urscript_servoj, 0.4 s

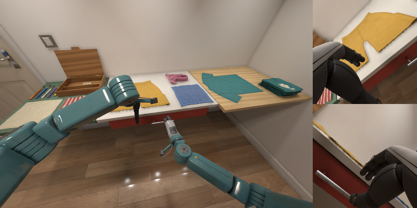R joints 16 25 -41 101 -58 -44 84, 557 -162 95, 71 -2 -71, 71 -2 71, 41, tips 15 18 124, 21 75 126, 4 75 125. L joints 81 12 -68 101 36 -101 72, 539 4 271, 0 0 -100, -100 0 0, 96, tips 15 12 123, 21 -106 124, 4 -106 125. Torso joints 242. Base. Head -12 42. Camera 177 -17 635, 73 -16 -67, -21 -98 0
servoj([0.2755, 0.4341, -0.7229, 1.7688, -1.0111, -0.7657, 1.4630]) # right
rq_move(145) # right
set_thumb([0.015, 0.018, 0.124]) # right
set_index([0.021, 0.075, 0.126]) # right
set_middle([0.004, 0.075, 0.125]) # right
servoj([1.4075, 0.2136, -1.1953, 1.7658, 0.6231, -1.7650, 1.2564]) # left
rq_move(0) # left
set_thumb([0.015, 0.012, 0.123]) # left
set_index([0.021, -0.106, 0.124]) # left
set_middle([0.004, -0.106, 0.125]) # left
set_torso([0.242])
set_base([0.000, 0.000, 0.0000])
set_head([-0.2105, 0.7318])

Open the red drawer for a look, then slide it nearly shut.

servoj([0.3136, 0.4049, -0.7214, 1.6711, -1.0435, -0.7173, 1.5054]) # right
rq_move(186) # right
set_thumb([0.016, 0.031, 0.123]) # right
set_index([0.021, 0.065, 0.124]) # right
set_middle([0.004, 0.069, 0.124]) # right
